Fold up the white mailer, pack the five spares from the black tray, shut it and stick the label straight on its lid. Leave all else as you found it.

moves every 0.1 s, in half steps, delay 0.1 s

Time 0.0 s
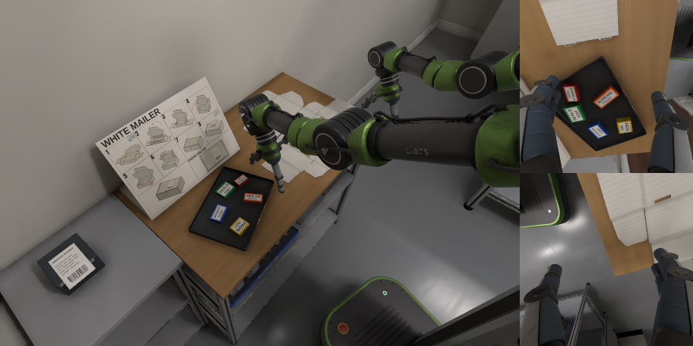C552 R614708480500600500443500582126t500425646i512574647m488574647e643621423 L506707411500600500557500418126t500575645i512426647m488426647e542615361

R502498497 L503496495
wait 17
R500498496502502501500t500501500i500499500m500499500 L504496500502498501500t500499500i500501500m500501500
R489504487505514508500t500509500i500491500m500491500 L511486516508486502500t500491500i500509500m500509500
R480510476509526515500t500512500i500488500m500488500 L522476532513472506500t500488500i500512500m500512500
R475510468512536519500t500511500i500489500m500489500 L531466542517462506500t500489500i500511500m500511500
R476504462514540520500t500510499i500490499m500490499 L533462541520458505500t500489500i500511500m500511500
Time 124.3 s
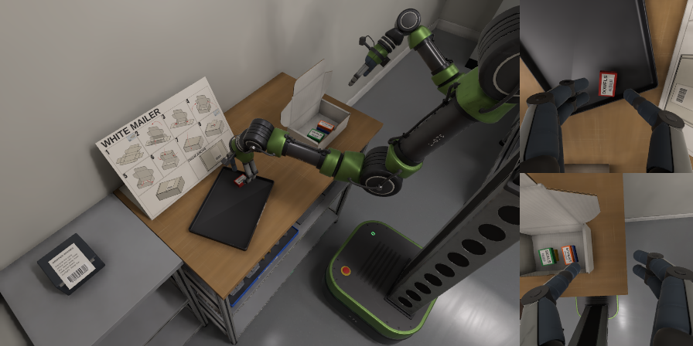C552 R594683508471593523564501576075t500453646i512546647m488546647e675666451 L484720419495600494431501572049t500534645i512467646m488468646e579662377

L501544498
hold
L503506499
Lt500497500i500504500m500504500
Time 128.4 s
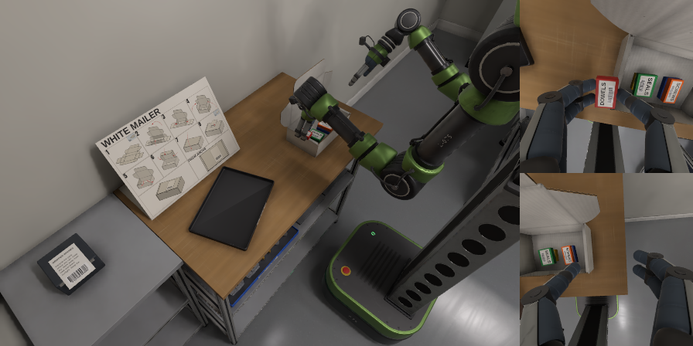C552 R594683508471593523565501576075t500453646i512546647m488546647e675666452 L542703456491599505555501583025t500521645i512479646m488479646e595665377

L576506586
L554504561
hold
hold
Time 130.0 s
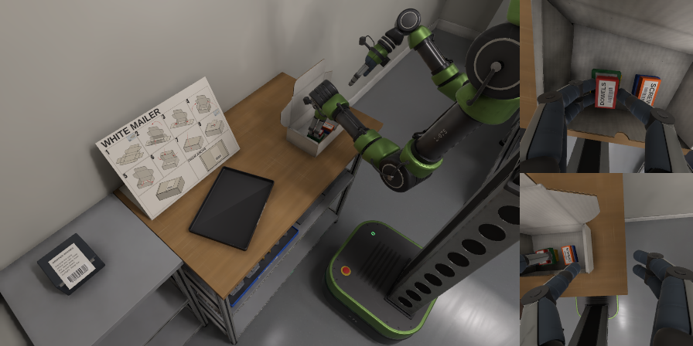C552 R594683508471593523564501576075t500453646i512546647m488546647e675666452 L556719473491600505555501583026t500522645i512479646m488479646e596664381

Lt500503500i500497500m500497500
hold
hold
Lt500502500
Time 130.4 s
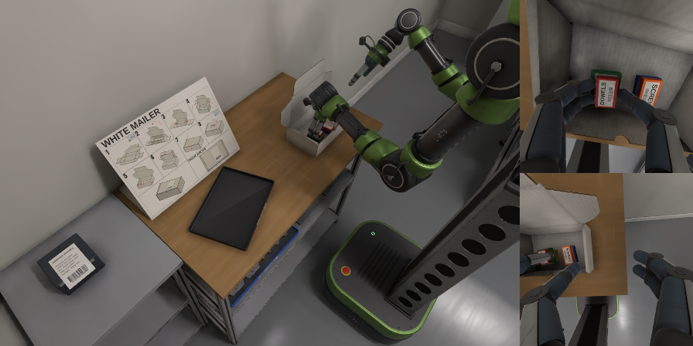C552 R594683508471593523564501576075t500453646i512546647m488546647e675666452 L556720473491599505555500583032t500525645i512475646m488476646e596664381

L501492498i500499500m500499500
L502462497
L502428497502500501500t500505500i500495500m500495500
L499402490505502503500t500513501i500487501m500487501
L497394486512506507500t500520500i500480500m500480500
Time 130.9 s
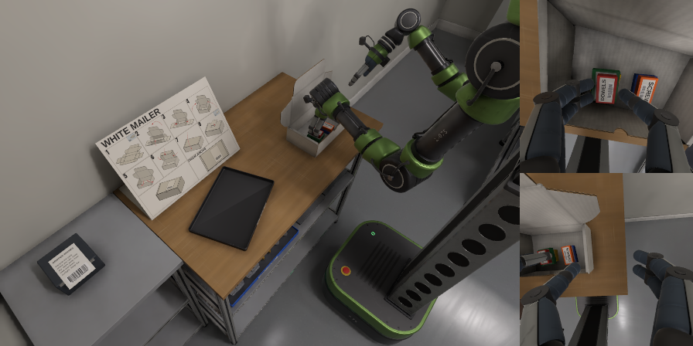C552 R594683508471593523564501576075t500453646i512546647m488546647e675666452 L556715473491599506555500583036t500527645i512474646m488474646e596664381

L491398480522510514500t500516500
L489408477530514520500t500510500m500490500
L485418474535516524500
L483422473536518525500
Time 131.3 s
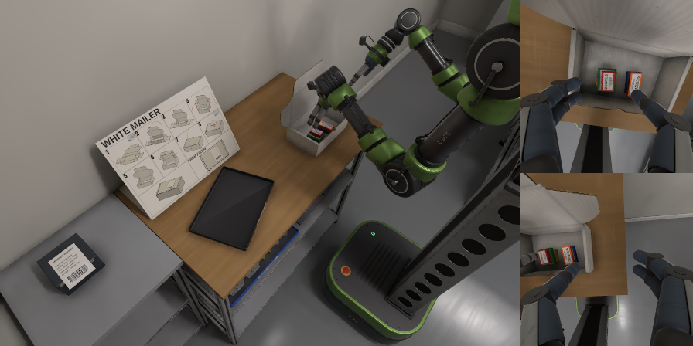C552 R594683508471593523564501576075t500453646i512546647m488546647e675666452 L554698471485598516559496580073t500546645i512456647m488456646e598665377

L482424472538518526500
L482424472538518526500
L482424472538518526500
L482424472538518526500
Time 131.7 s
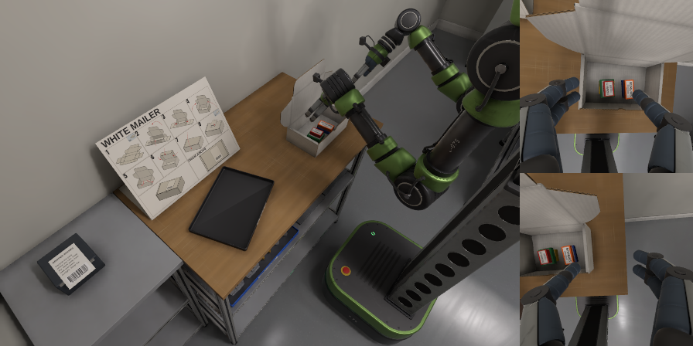C552 R594683508471593523564501576075t500453646i512546647m488546647e675666452 L551686467475589538568488572076t500547646i512454646m488454647e603666368

L482424472539518524500
L482426472539518524500
L479426473541516525500
R499502497 L477428476540516527500
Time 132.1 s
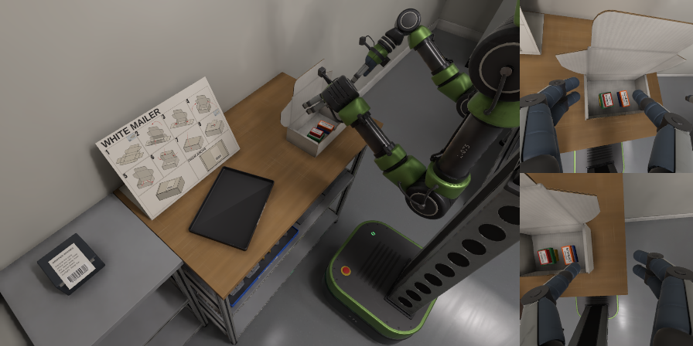C552 R594683508471593523564501576075t500453646i512546647m488546647e675666452 L548673463468574559577484562076t500547646i512454646m488454647e609666362

R495514492504492512500 L474436484540518527500
R491528485508482521500 L472444492538518526500
R488540481512474531500 L466458505538518526500
R485544479514470534500 L459470517538518526500
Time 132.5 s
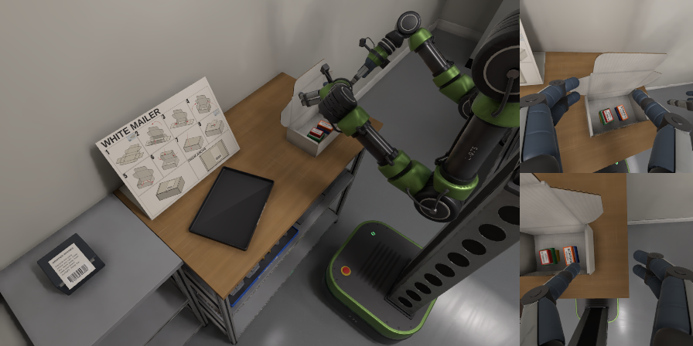C552 R593685507466591523561503579075t500453646i512546647m488546647e677666450 L544662461466554577585483550076t500547646i512454646m488454647e612665360

R483546478516470535500 L452482532540518527500
R482546480516470535500 L448494543541518525500
R482546480516470535500 L444500550539516524500
R484546481516468535500 L442504553539516524500
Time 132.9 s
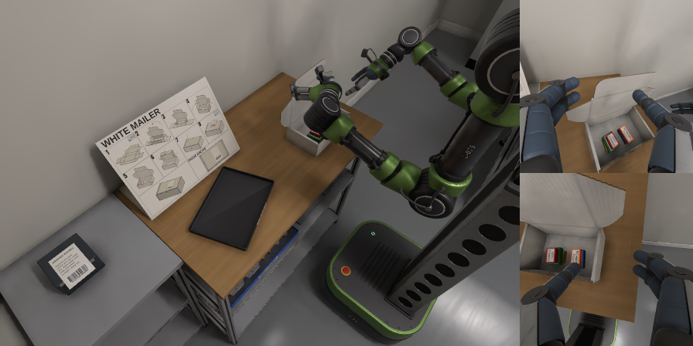C552 R589692504446581522546507588075t500453646i512546647m488546647e683666443 L536658465468531590592487537076t500547646i512454646m488454647e608666364

R484548481516468535500 L443506554538518526500
R484548481516468535500 L443506554538518526500
R482548480514470534500 L443506554538518526500
R484548481514470534500 L448506550536516522500
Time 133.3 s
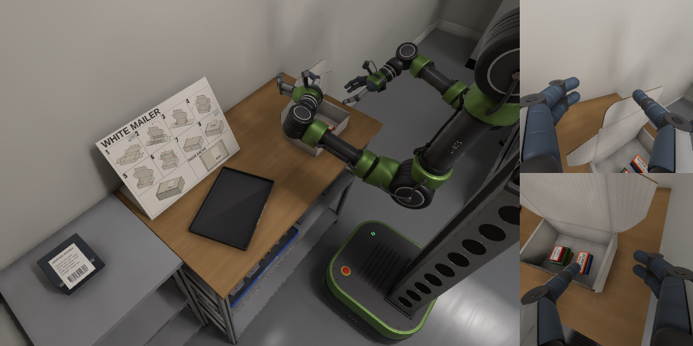C552 R586700501427567517528506596075t500453646i512546647m488546647e684665440 L527658475475507597596493526076t500547646i512454646m488454647e597665371

R483548482514470534500 L462512535526510516500
R486550484515472537500 L481516519
R491550488512480538500 L494520506
R498548492509490536500 L503520499
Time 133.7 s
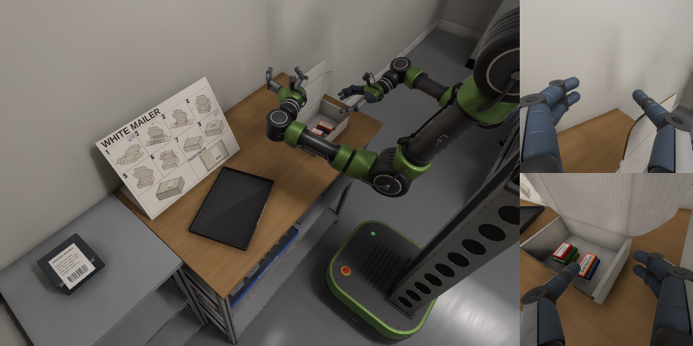C552 R582708498414550508511502599075t500453646i512546647m488546647e683665442 L519660481482489598598499518076t500547646i512454646m488454647e586663378

R501534494505496526500
hold
L501506498
hold
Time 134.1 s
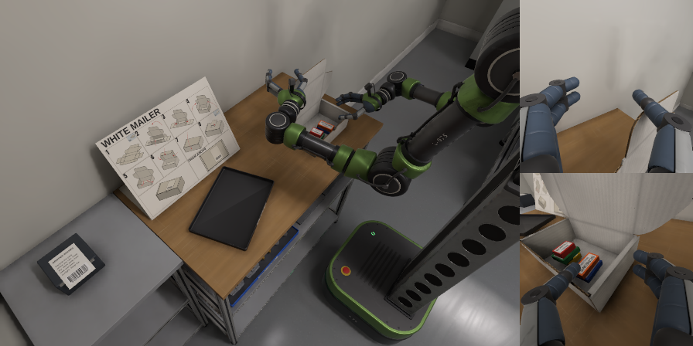C552 R582713497406534506506500600075t500453646i512546647m488546647e681666444 L520662481482488598598500518076t500547646i512454646m488454647e586663378

Rt500499500
hold
L510506492
L524506480
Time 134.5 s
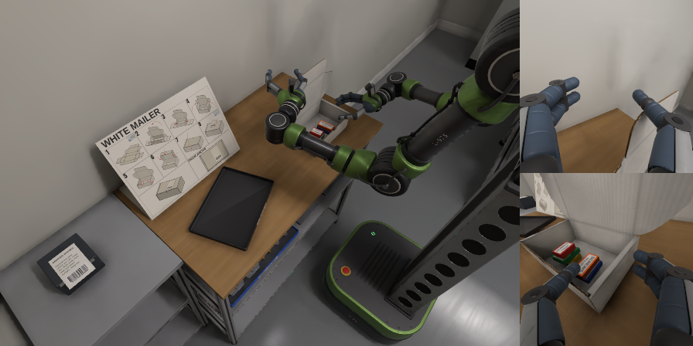C552 R582713497406534506506501600076t500453646i512546647m488546647e681666445 L519662481482488598598499518076t500547646i512454646m488454647e585663378

L536508468
R501502498 L541510464
L536514468
L526518476
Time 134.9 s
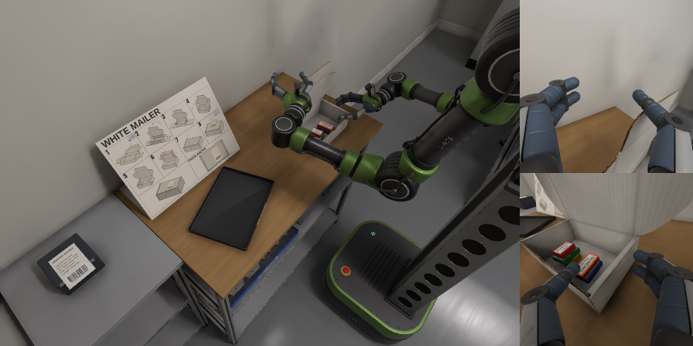C552 R582713497406534506506501600076t500453646i512546647m488546647e681666445 L524662477482488598598499518076t500547646i512454646m488454647e590664375

L521522480
L519524481
L522530479
Rt500499500 L526536476
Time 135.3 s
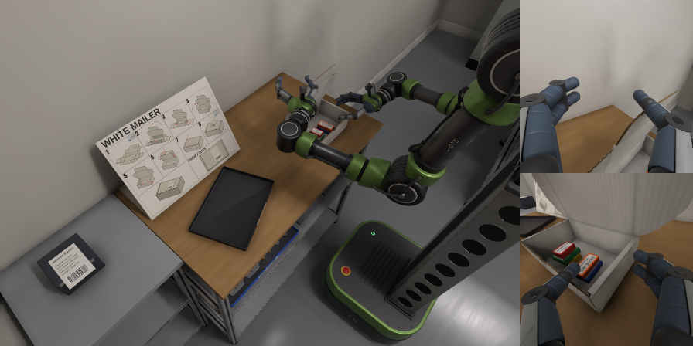C552 R582713497406534506506501600076t500453646i512546647m488546647e681666445 L528663474482488598598498518077t500548645i512454646m488454647e594665372

L521536480499500506500
L515530488
Lt500497500
hold
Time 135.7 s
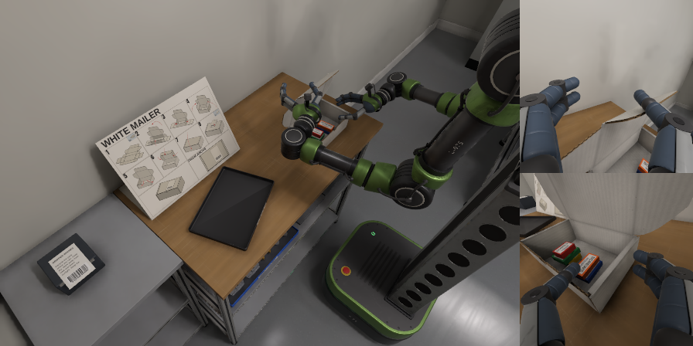C552 R582713497406534506506501600076t500453646i512546647m488546647e681666445 L531668471482488598598498518078t500549645i512454646m488454647e598666370

Rt500499500 Lt500497500
Lt500497500
L502506497
L510522492
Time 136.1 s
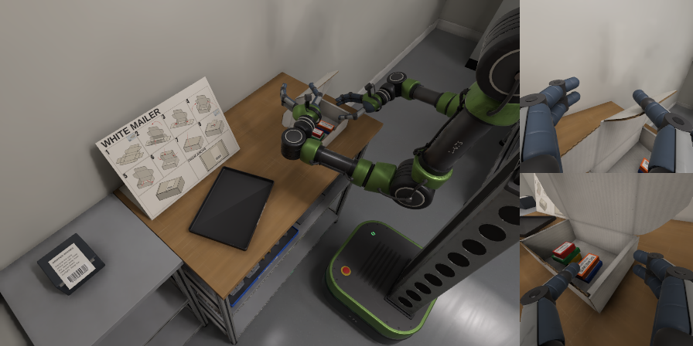C552 R582713497406534506506501600076t500453646i512546647m488546647e681666445 L532668471482488598598499518076t500547645i512454646m488454647e598666370

L517538484
L518550483
R501496498499500497500 L514554485497500501500
R503464499497500489500 L509550489485500498500
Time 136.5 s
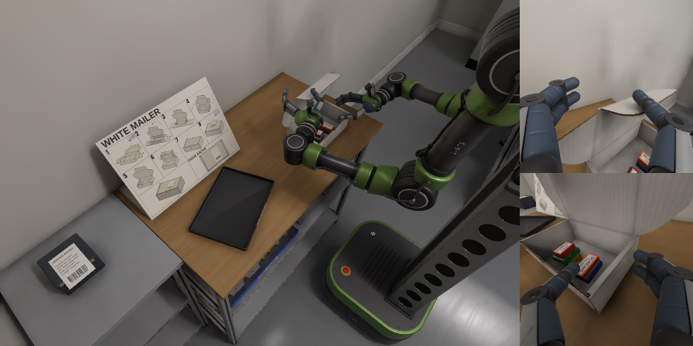C552 R582713497406534505506501600076t500453646i512546647m488546647e681666445 L534673469482488598598500518076t500547645i512454646m488454647e600666369

R503426502496500479500 L505544491468502495500t500498501
R504392505496498472500 L501532494456502492500
R504374505494498468500t500501500 L498522496451502491500
R502368508493498465500 L495514497450502490500
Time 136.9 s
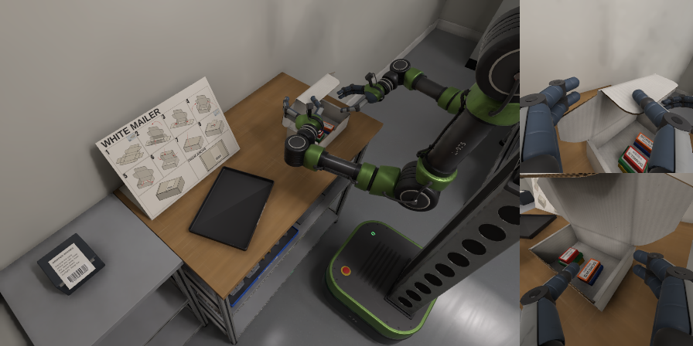C552 R582702498411545504506502600077t500452646i512546647m488546647e682666443 L534680468483505598599499517076t500547646i512454646m488454647e601666368

R495370511493498465500 L491512499450502490500t500498500
R474386527492496463500 L491510499448502489500
R451408542492496460500 L491508499448502489500
R429446555492496460500 L493508500450502490500
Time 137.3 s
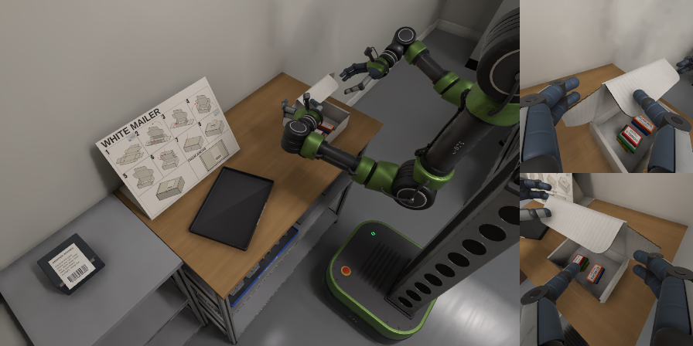C552 R580683501421562501505505600076t500453646i512546647m488546647e678666449 L534682468486532594599497516077t500548646i512454646m488454647e599666369

R419482556494498464500 L494508499451502489500t500497499
R439520535494498475500 L494506499451502489500
R466544514498500487500 L497504498450502490500t500496499
R489540498 L501502503450502490500
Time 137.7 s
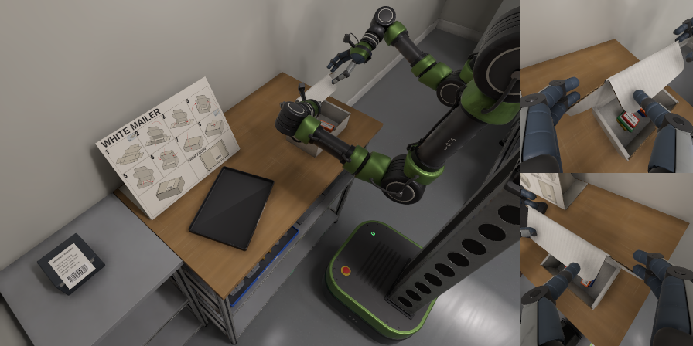C552 R569681509434575497505508600076t500453646i512546647m488546647e663663465 L532684468491557581599494516077t500548645i512454646m488454647e594665373

R499524495 L506500506453502492500
R502510497500500500500 L506498506466502494500t500497501
R501504498
hold
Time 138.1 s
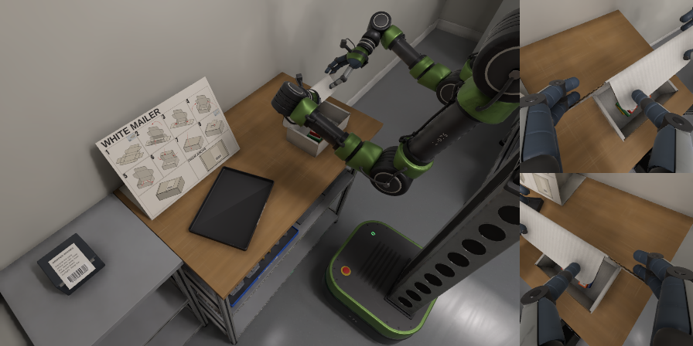C552 R568685508435576497505508600076t500453645i512546647m488546647e663663465 L533685468495575566598493516074t500546645i512454646m488454647e587663379

L500500500497500501500
Lt500500501
Rt500499500 Lt500501500
R502500497500506500500 L503500499500494500500
R504502493497514501500 L508502498501484498500
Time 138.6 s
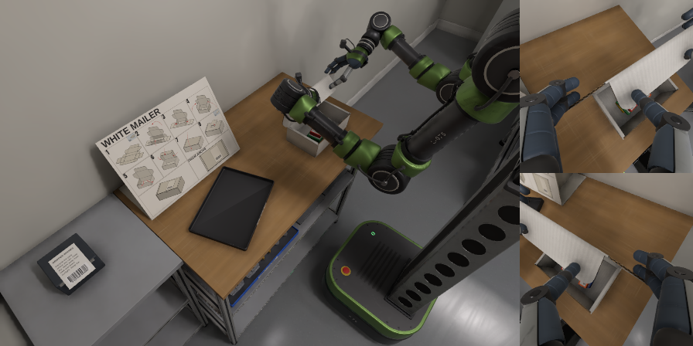C552 R568685508435576497505508600076t500453645i512546647m488546647e662663466 L533685468496576564598492516074t500545646i512454646m488454647e586663380

R505502489496522502500 L514504497502476497500t500501500
R506504487493528503500m500499500 L516506496503470495500
R506504483492534502500 L521506496504466493500t500502500
R505506477491540499500 L526506500501458491500
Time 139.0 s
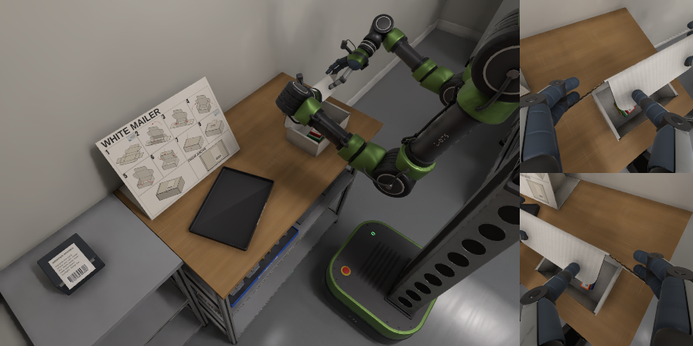C552 R569685507435576502514510598077t500452645i512546647m488547647e665664462 L534685468490576564596491526075t500546646i512454646m488453647e590664377

R500504469486542496500t500501500 L531506503498456487500
R496504465482540491500m500497500 L535504508495460481500
R492502463476536490500m500495500 L535502512494464475500m500505500
R488502462472534492500m500493500 L537502516495466469500t500499500i500501500m500502500
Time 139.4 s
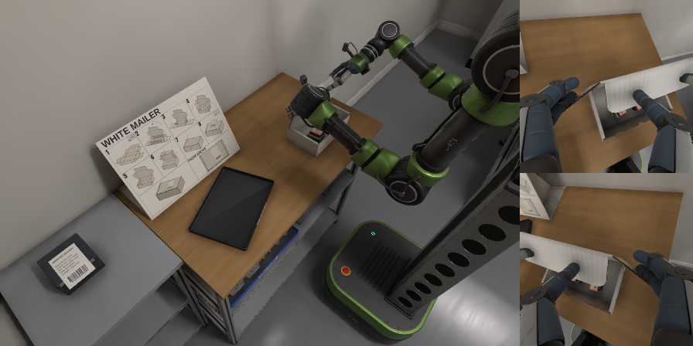C552 R569686503438578510535516592079t500453645i512546647m488551646e671665456 L538686468481577560587485546079t500548645i512454646m488449647e597665372

R487500464467528496500m500491500 L535500516499472467500t500495500i500504500m500505500
R488498467468522499500m500490500 L531498514502478466500t500491500i500507500m500508501
R491496476473514502500m500490500 L526498511504486474500m500509501
L516498508503492483500t500497500i500504500m500506500
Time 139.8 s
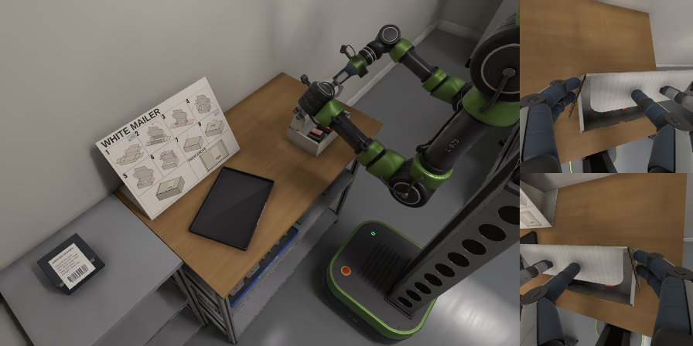C552 R567686498442581507550528582077t500453645i512546647m488549646e672665454 L543686471485581556575472560075t500544645i512456646m488449646e599666371

R499498490m500492500 L511500505t500501500i500503500m500502500
Ri500497500 Lt500503500i500503500
R500500496497500501500m500494501 Lt500504500i500503500m500499500
Ri500496500m500495501 Li500503500
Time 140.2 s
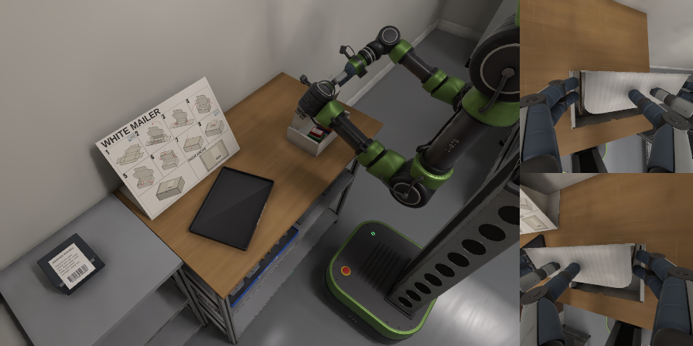C552 R567686496442581504553534578076t500453645i512548647m488545646e673666453 L545685471489581557571466562072t500541645i512454646m488452647e600666371

Lt500503500i500503500
Ri500495500m500497500
Lt500502500i500503500m500499500
Ri500495500m500498500
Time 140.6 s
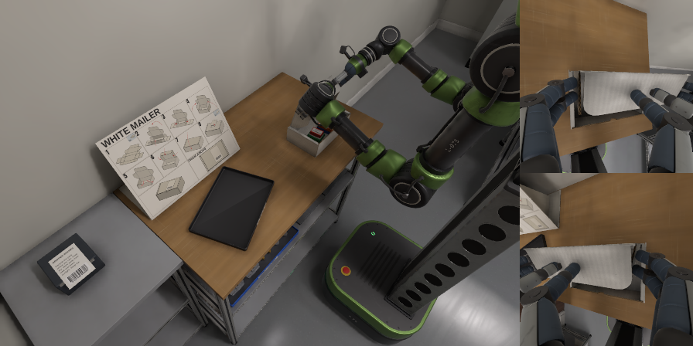C552 R567686496442581503553535578076t500453645i512548646m488543647e673665453 L545685472489581557571466562076t500544645i512453646m488451647e600666371

R500500500 L507502504
R503500499500498500500i500494500m500499500 L511502505t500502500
R509504494497492501500 L515506498500506496500i500503501
R517510487493488500500m500500499 L522512487502510492500
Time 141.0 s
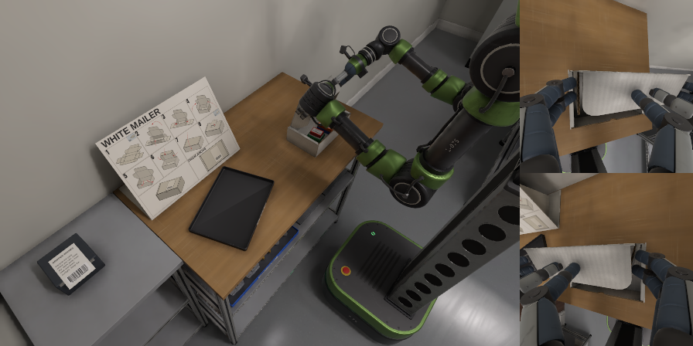C552 R567686496442581503552535578076t500453645i512548646m488544647e672665453 L545685472489581557571466562078t500545645i512451646m488449646e600666371

R527516479494484499500i500494500 L528518477501516491500t500499501i500506501m500503501
R533522473496480495500m500501500 L534524471497520493500t500495500i500509500m500505500
R538528469500476493500i500493500 L537530466492524498500i500510500
R539536467502474489500i500493501m500502501 L538536465490526501500t500495500
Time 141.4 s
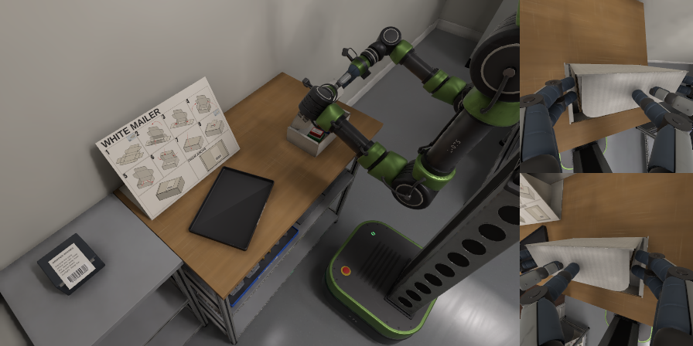C552 R570688494442582496547537580077t500452645i512547646m488544646e673666453 L549687469496582557574464557079t500546645i512449646m488450647e601666370

R539542467504474490500t500501501m500501500 L536544464489526503500
R538548469506474490500m500501500 L535548465491526504500
R536550473505472491500i500492501 L531550468491528504500t500499500i500508500
R532548478503472495500t500501500 L526548469493528503500t500501500m500499500
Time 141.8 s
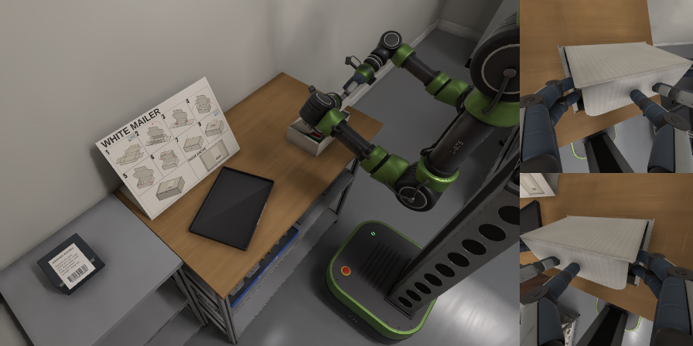C552 R577694489448585490537533587077t500452646i512547647m488546647e675666451 L555694463502585553581468548074t500543645i512450646m488454646e603666368

R526536485499478497500t500502499i500496500m500498500 L517538475497522498500i500506501m500498500
R520522494495484501500t500504499i500495500m500497500 L509522482501516494500t500502500
R513498506488492504500t500502500i500497500m500498500 L497498486507508488500t500502500i500504501
R512480515483498508500t500498500i500499500m500502500 L487478487509502485500t500504500i500502500m500499500
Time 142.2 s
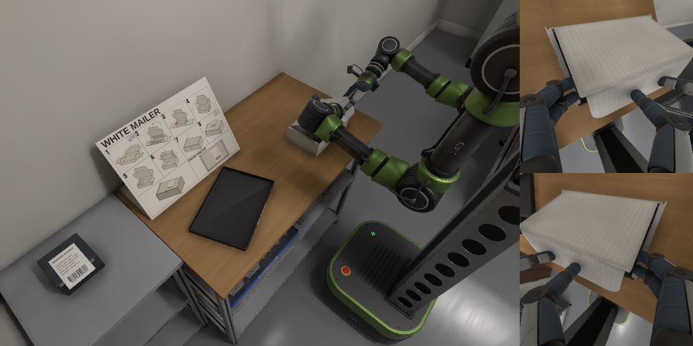C552 R581700486451586485527531591075t500454645i512548647m488545647e675666451 L558700459508586550587469539076t500544645i512451646m488452647e603666368

R513466524479502511500t500495500i500501500m500505500 L479466485513498482500t500505500i500501500m500499500
R514460527481502512500t500495500 L477462484514496485500t500506500i500499500m500498500
R509448524486502508500t500496500 L488468488511490497500t500512500i500489500m500490500
R501434517t500498500 L504474493507486511500t500518500i500481500m500482500
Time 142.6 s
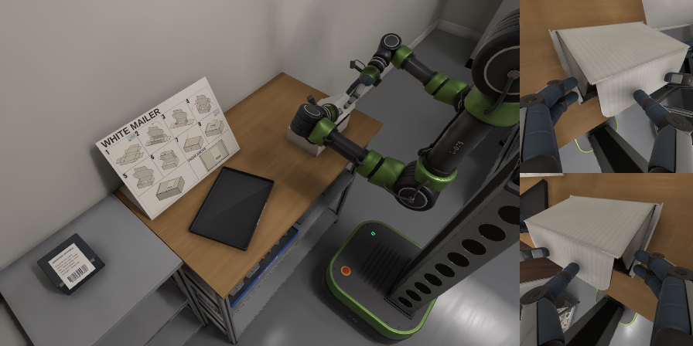C552 R583696489446581476524542587080t500451645i512548647m488547647e674666453 L555696457515581556584459536081t500549645i512452646m488451647e601666369

R495420511t500499500 L518480497503482523500t500519500i500482500
R492412509t500501500 L523480497503480530500t500512500m500488500
R493420507 L524480498502478532500
R494432506 L523480500502478532500m500497500
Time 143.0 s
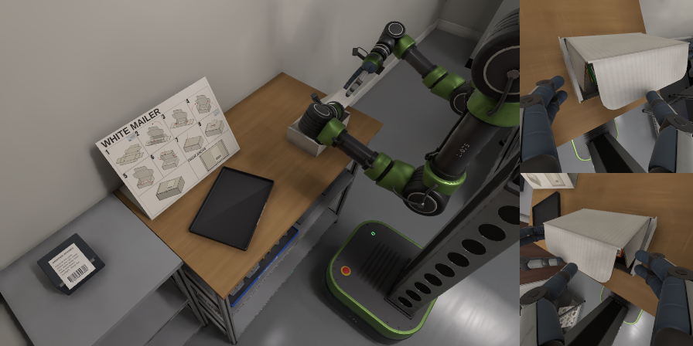C552 R582684492445579474524545586082t500449646i512548647m488548647e672665457 L556692457503581559584466543119t500569645i512432647m488434647e607666364

R495456504 L523480500502478532500
R497476501 L522482499503478530500
L517486499503484523500
hold
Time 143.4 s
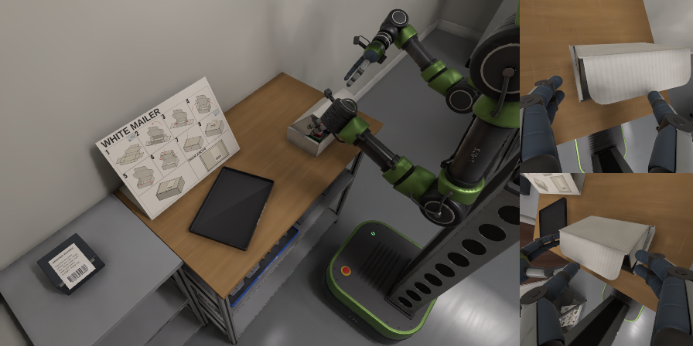C552 R581676493445579474524545586081t500450646i512548647m488548647e669665459 L559689457482579558583480553122t500570646i512431646m488431647e615665356

hold
hold
hold
R472504499509506494500 L498498499
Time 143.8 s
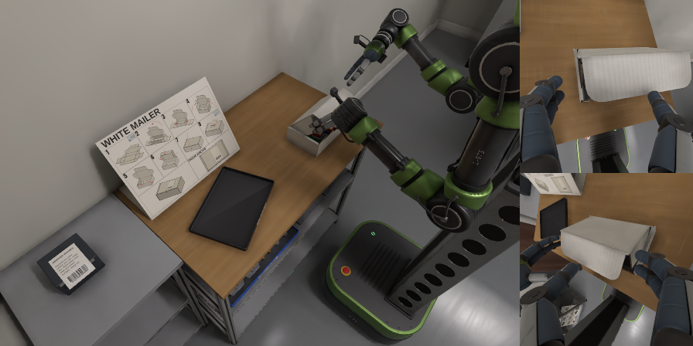C552 R581676493445579474524545586081t500450646i512548647m488548647e669665459 L560688457475578558581485556122t500570646i512431646m488431647e617664352

R442508499516512486500 L497498501
R414512499522518479500 L495498501
R403518502527520475500 L493498503
R404526504530522474500 L492498505
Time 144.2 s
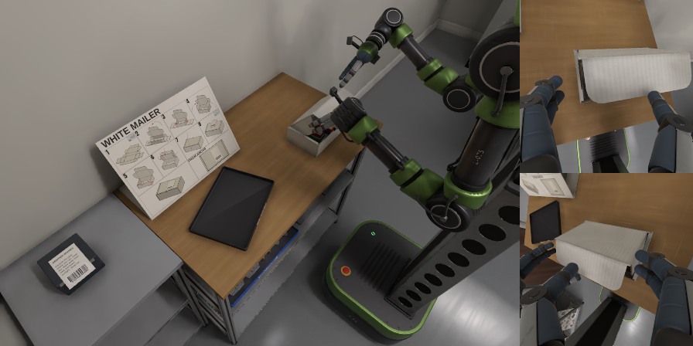C552 R574677493449584482531538587081t500450646i512548647m488548647e666664461 L560688457475578558581485556122t500570646i512431646m488431647e617664353

R410538508530522474500 L492498505
R423554511530522474500 L495498504
R432568515530522474500 L496498502
R448576513529520476500 L496498502
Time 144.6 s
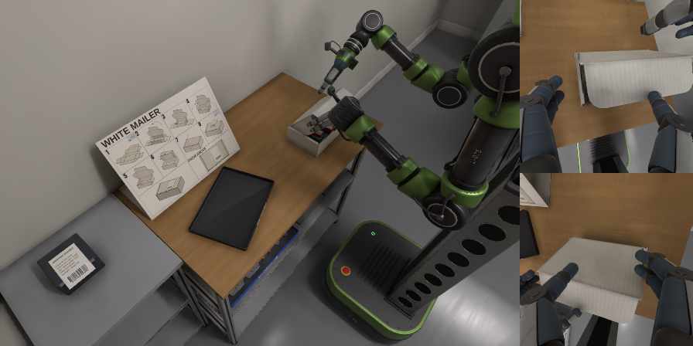C552 R559683495462593501546518587081t500450646i512548647m488548647e656662464 L558688458475578558581485556122t500570646i512431646m488431647e616664354

R465578507525518478500 L495498504
R490570494518514485500 L495498504
R510556483510508492500 L495504504
R520538479 L498530503
